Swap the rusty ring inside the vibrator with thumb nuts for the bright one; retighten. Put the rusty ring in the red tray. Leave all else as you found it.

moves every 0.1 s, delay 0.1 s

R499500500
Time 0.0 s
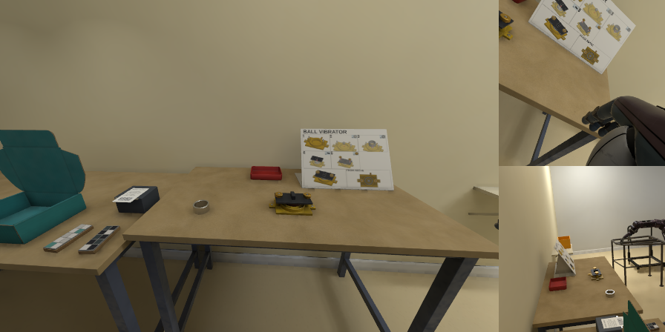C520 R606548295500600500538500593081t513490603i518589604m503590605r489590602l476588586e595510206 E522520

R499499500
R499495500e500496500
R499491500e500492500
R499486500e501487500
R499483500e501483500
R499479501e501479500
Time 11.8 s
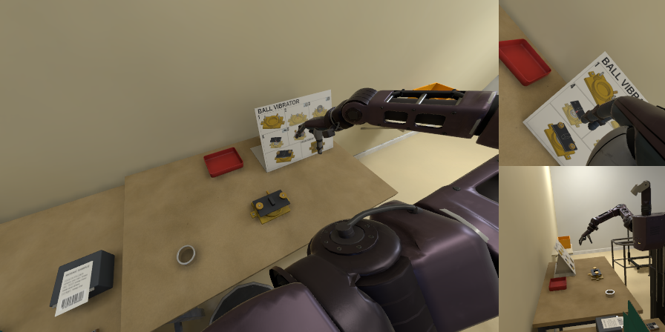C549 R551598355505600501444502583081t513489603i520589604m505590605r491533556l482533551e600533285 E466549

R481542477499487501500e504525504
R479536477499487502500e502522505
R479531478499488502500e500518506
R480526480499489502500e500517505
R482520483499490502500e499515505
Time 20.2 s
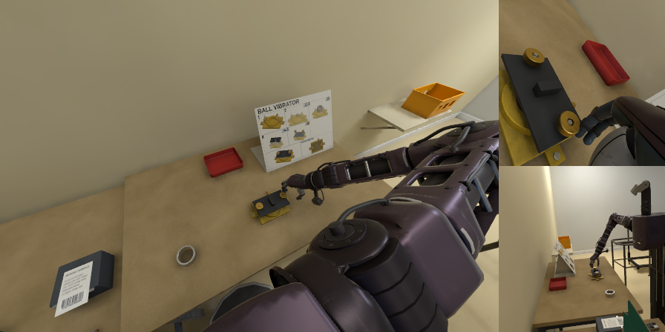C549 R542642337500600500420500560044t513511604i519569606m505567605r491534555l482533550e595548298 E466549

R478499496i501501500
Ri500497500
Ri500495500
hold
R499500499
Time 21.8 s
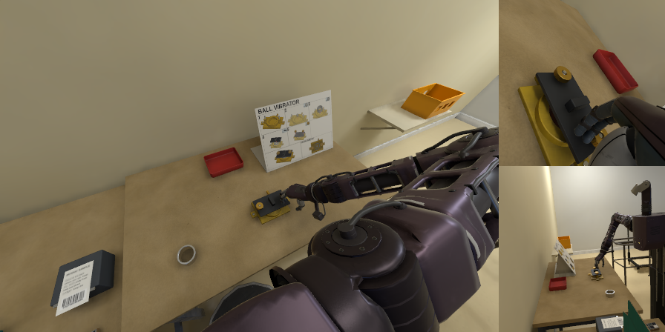C549 R541642326499600500419500559043t513511604i520568605m507566605r491534555l482533550e598547294 E466549

R509502527m498503501
R502502525m498506502
R494502520i500507500m499504501
R487502511i500509500
R483501503i501510500m501502500
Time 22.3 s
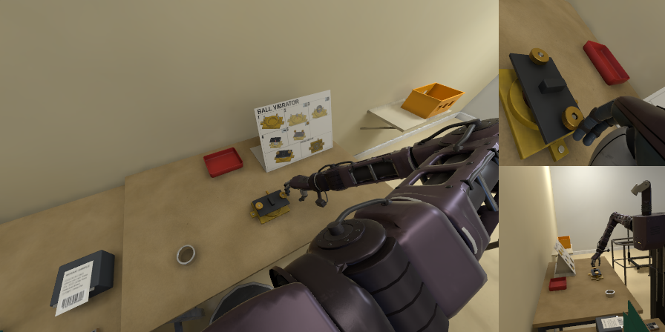C549 R545642336500600500420500560040t513511604i519561605m504566605r491534555l482533550e595545297 E466549

R476499498i501509501
R471499495
R478499496
R490500498i500497500
Ri500496500
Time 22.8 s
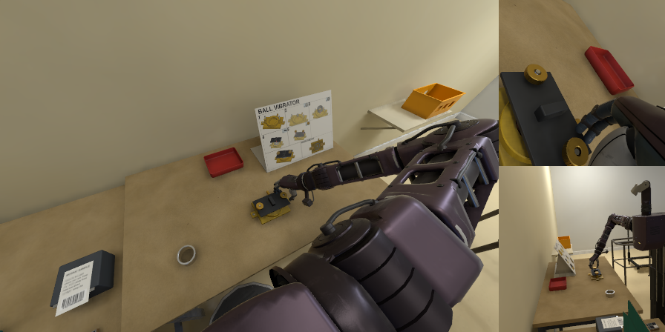C549 R535642336500600500420500560046t513511604i520572606m505568605r491534555l482533550e594549301 E466549

Rt500504500m500496500
Ri500496500
R499499500i500495500m500496500
Ri500495500
Rt500503500i500499500m500498500
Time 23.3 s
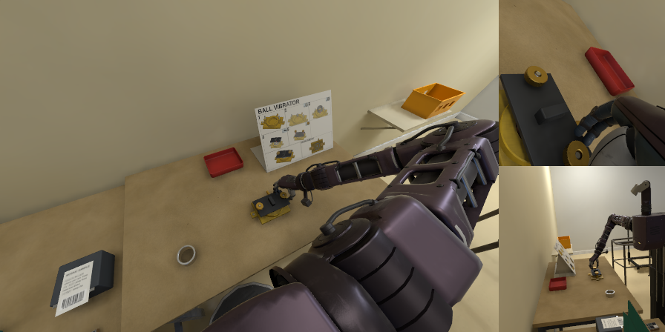C549 R535642336500600500420500560038t513515604i520566606m505564605r491534555l482533550e594549301 E466549

R499499499t500499500i500499500m500499500
Rt500505499i500496499m500497499
Rt500504500i500494500m500495500
hold
R499500500t500503500i500496500m500496500
Rt500503500i500494500m500495500
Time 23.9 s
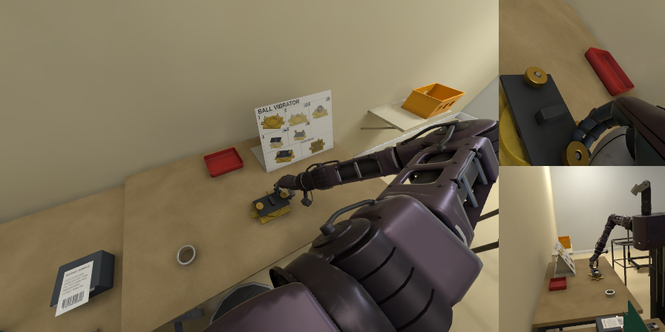C549 R535642336500600500420500560027t513519604i520559606m505558605r491534555l482533550e594549301 E466549

Rt500498500i500494500m500495500
Ri500495500m500501500
Rt500503500i500499500m500499500
Rt500509498i499496498m500496498r500500499l501500499
Rt500512498i499495498m500495498r500500497l501500498
R499500499500499500500t500509498
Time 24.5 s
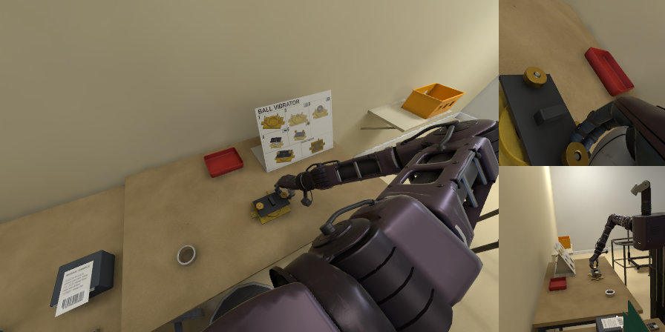C549 R535642336500600500420500560023t513520604i520555606m505556605r491534555l482533549e594549301 E466549

R499500499500496500500t500509498l501500498
R500500499500492500500r500500498l501500498
R500499499500489500500r500500498
R500499499500488500500r500500498l500500498
R500499500500489500500
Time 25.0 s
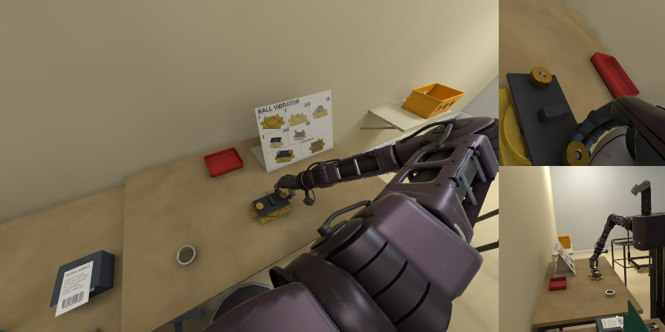C549 R535642335500600500414500550022t513521604i520555605m505556605r492534551l483533546e592547303 E466549

R500499500500489500500t500511498i499493498m500494498r500500498l500500498
R500499500501489500500t500512497i499492498m500493498r500500498e480483519
R499499500501486500500t500513497l500501499e475482522
R499499501501476500500t500512497r500501498l500501499
R499499500500463499500
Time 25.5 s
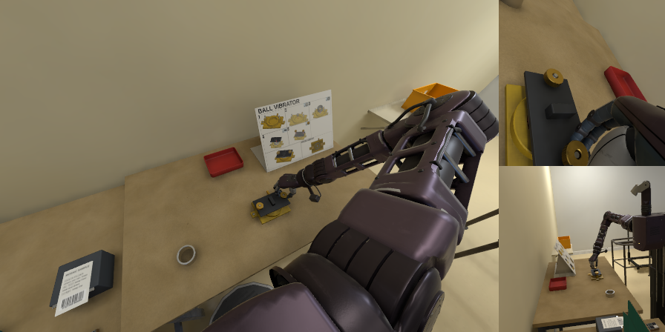C549 R535641336500600501405499531021t514521604i520555605m506555605r492533549l482533544e581538313 E466549

R498500499499455499500i498491497m499493497l500501499
R498500499499457499500
R500498499499472500500
R501496499499488500500t499514496i499493498m500495498r500501500
hold
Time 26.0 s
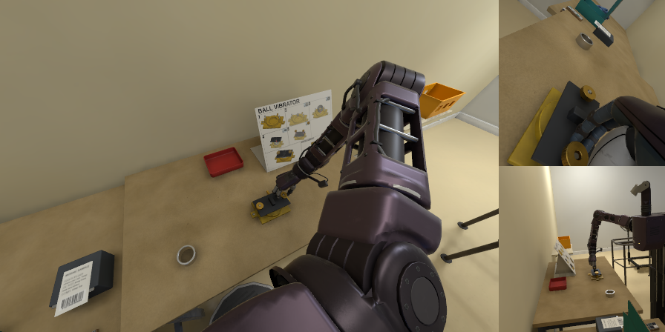C549 R535641335500600500404500473021t514521604i520554605m505554604r492534548l482535543e562535324 E466549

Rt500512497i499494499m500496499
Rt500509498i499495499m500496499r499501499
hold
hold
R499499500t501509498
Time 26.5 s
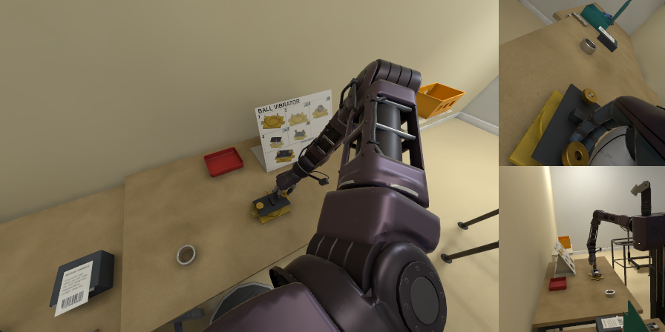C549 R535640335500600499404500470021t512521604i520554606m505555605r491536547l482535543e561534325 E466549

hold
Re513503495
Re525507490
Re530510487
Re527511487
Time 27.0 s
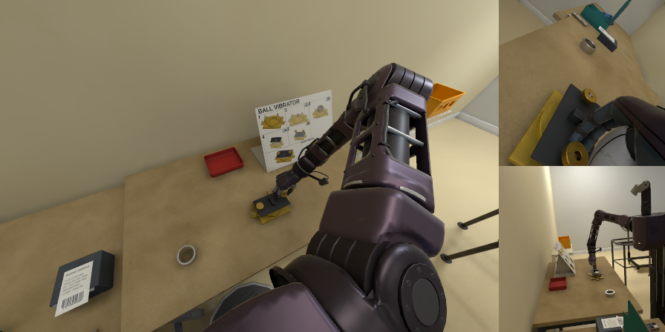C549 R535641336500600499404500470021t513521604i520554606m505555605r491536547l482535543e568536322 E466549

Re526512486
Re524512486
Re524514485
Re522518486
Re521518485
